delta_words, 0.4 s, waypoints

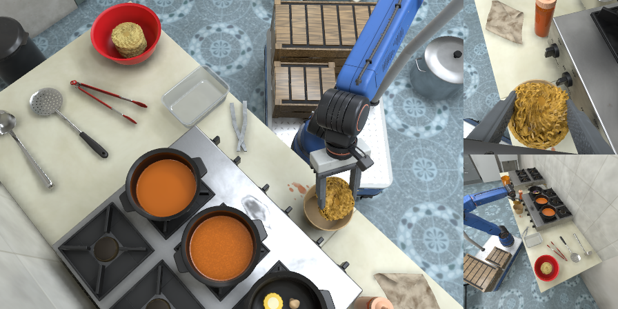R 268 947 229, 14 87 -46, -96 0 -29, 74. Camera 1832, 0 94 35, 100 0 0

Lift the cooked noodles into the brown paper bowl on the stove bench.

R left 1 down 8 close 2
